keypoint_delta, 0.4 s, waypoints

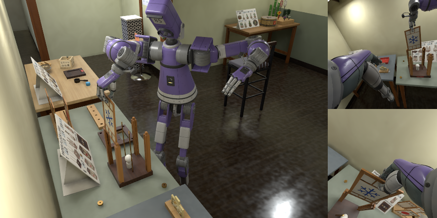R -272 591 1095, -9 99 6, -88 -6 -47, 2, tips 15 37 124, 24 53 125, 6 55 125, -10 43 56. L 315 606 1207, -42 91 -2, 53 26 81, 96, tips 15 12 123, 21 -106 124, 4 -106 125, -13 -107 122. Base. Camera 1095, -1 51 86, 100 2 0

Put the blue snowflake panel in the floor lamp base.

R490511514500501492508502495t501509497i498494498m499496499r500499500 L500500500 B500500500
